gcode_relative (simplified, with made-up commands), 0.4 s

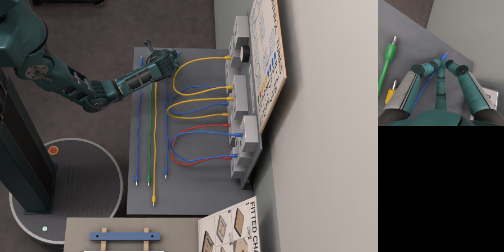R 488 317 863, 44 61 -66, 89 -20 41, 1, tips 0 -9 155, 5 3 155, -10 6 155. Base. Camera 426 -769 2428, 7 45 -89, 100 -3 6

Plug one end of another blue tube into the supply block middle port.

G91 G1 X26.0 Y-27.0 Z28.5 A-6.2 B-6.5 C-18.6 S56.0
M100 (thumb) 0.0 31.6 -27.1
M100 (index) -35.7 -20.6 -41.4
M100 (middle) 40.2 -23.3 -39.5
